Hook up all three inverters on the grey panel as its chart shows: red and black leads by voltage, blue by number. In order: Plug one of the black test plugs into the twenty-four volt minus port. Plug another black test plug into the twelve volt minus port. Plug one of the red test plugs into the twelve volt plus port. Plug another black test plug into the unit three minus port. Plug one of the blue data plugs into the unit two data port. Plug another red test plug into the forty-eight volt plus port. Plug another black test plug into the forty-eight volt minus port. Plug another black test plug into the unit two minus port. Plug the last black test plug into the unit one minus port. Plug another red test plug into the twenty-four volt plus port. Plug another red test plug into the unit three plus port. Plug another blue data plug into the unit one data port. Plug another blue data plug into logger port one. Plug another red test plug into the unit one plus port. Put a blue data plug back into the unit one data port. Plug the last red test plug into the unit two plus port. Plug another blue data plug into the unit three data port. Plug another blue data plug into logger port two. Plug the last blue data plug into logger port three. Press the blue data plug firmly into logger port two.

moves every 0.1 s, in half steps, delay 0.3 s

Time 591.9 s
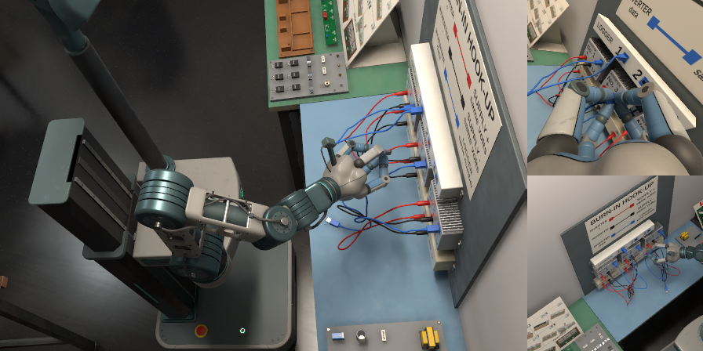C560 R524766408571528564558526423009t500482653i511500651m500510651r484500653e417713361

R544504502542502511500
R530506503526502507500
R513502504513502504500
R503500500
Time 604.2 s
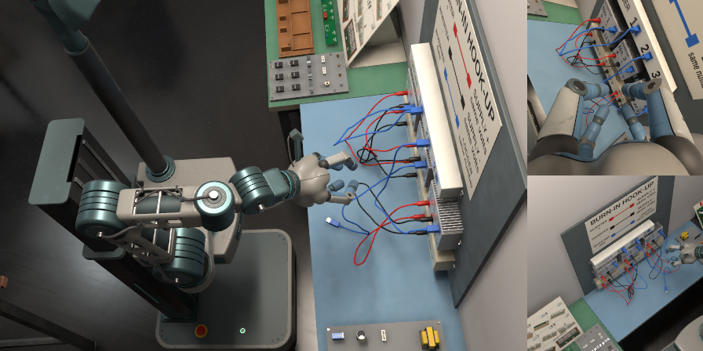C560 R498761393561569540562491422036t500473658i528500658m500527657r472500658e389715359

R457542529455414513500
R463552531464410510500
R468560535469406507500
R469564534476404505500
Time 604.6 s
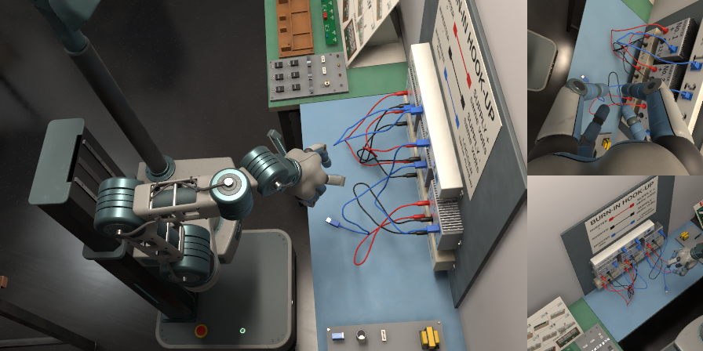C560 R487768398531588536594478473036t500473658i528500658m500528657r472500658e400713359

R469566531482404505500
R469566528489404506500
R469568526493402507500
R474574520499402504500
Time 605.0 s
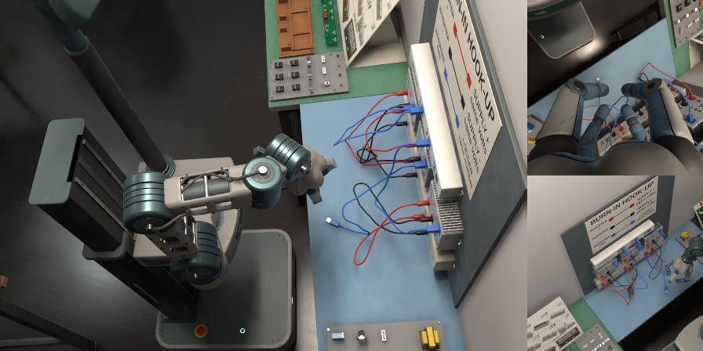C560 R480781404504595531589482542036t500473658i528500658m500528657r472500658e413713361

R479582514506404503500
R486594506511404499500
R494604500514408497500e559522519
R498606496513424495500e553526519
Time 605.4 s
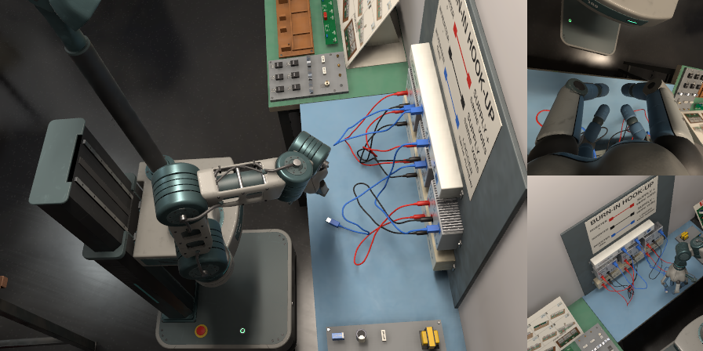C560 R474795408483595525548486587036t500473658i528500658m500528657r472500658e424713364

R500600494510444495500e553530522
R508592494507468495500
R517582491503486497500
R526560483
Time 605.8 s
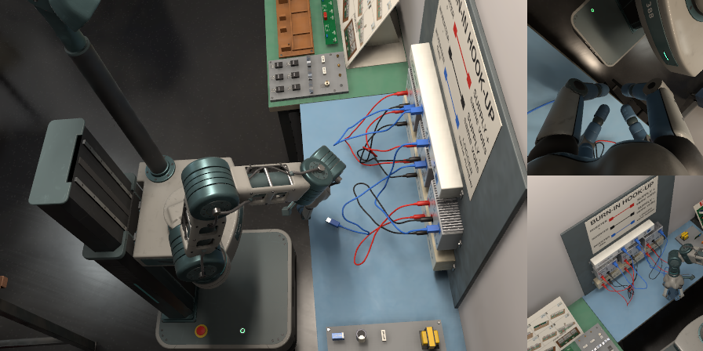C560 R472819408469593519486476596036t500473658i528500658m500528657r472500658e440719369

R536538479
R544520472
R548508471
R548504471
